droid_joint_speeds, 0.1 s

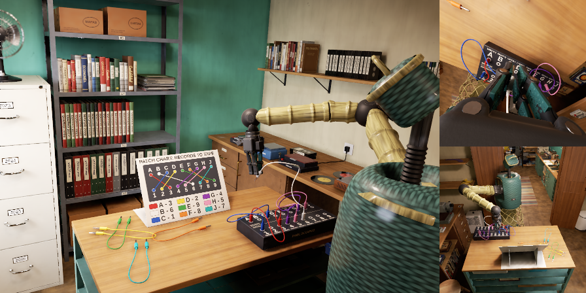R joints 128 48 51 93 -58 -90 -139, 737 -343 1063, -22 3 -97, -12 -99 0, 13. Torso joints 600. Camera -149 907 1575, 64 -72 -26, -74 -67 5

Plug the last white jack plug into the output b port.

[-0.31, -0.21, 0.11, -0.10, 0.51, -0.59, -0.04, 1.00, -0.010]
